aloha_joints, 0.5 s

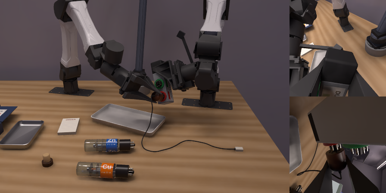R joints 52 12 125 -25 74 61, 290 136 920, 32 87 -36, -25 45 86, 31. L joints 3 -19 139 69 25 52, 180 123 976, -13 -90 -41, -86 31 -41, 49. Camera 1096 294 1299, -88 -22 -42, -23 97 -1
[0.061, -0.330, 2.431, 1.212, 0.429, 0.914, 0.65, 0.912, 0.202, 2.190, -0.433, 1.285, 1.062, 0.41]

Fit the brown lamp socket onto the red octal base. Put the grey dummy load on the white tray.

[0.061, -0.329, 2.431, 1.225, 0.433, 0.913, 0.52, 0.922, 0.202, 2.203, -0.451, 1.300, 1.071, 0.27]
